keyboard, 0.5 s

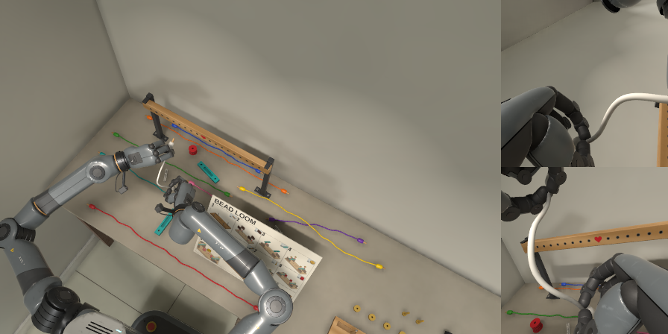R -194 1206 522, -61 64 47, 57 -6 82, 0, tips 18 35 108, 24 51 110, 6 44 69, -13 41 62. L -183 1055 590, 65 38 66, -67 69 26, 0, tips 17 -37 108, 24 -50 109, 6 -45 63, -14 -43 56. Base. Camera 1465, 6 89 45, 100 -7 0

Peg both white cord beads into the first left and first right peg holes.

R> d29 r17 w26 i12 q8 l14 middle 0 0 1 L> d7 f26 w24 k6 e2 j3 thumb -1 6 3 index 1 -5 4
